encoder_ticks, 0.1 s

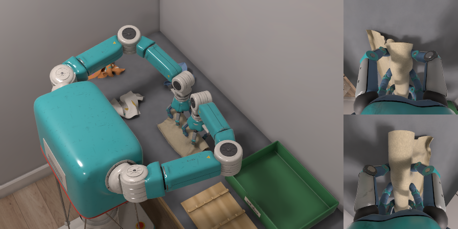R joints 91 40 -77 99 -85 85 124, 444 -88 65, -5 1 -100, -68 74 4, 55, tips 0 -34 123, 32 0 124, 0 35 124, -32 0 123. L joints 101 31 -87 91 -78 78 120, 445 28 66, -4 -1 -100, 74 67 -4, 50, tips 0 32 123, 35 0 124, 0 -31 123, -34 0 123. Torso joints 316. Base. Camera -270 -937 1484, 37 53 -76, 83 -55 2
3082,2505,1171,3174,1079,3015,3463,55,0,-34,123,32,0,124,0,35,124,-32,0,123,3194,2399,1061,3079,1158,2933,3413,50,0,32,123,35,0,124,0,-31,123,-34,0,123,316,0,0,2048

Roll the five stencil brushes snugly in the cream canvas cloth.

3095,2500,1177,3138,1087,3028,3430,41,0,-23,120,18,0,119,0,19,120,-18,0,119,3201,2396,1068,3047,1167,2946,3390,35,0,22,120,20,0,120,0,-17,119,-21,0,119,316,0,0,2048
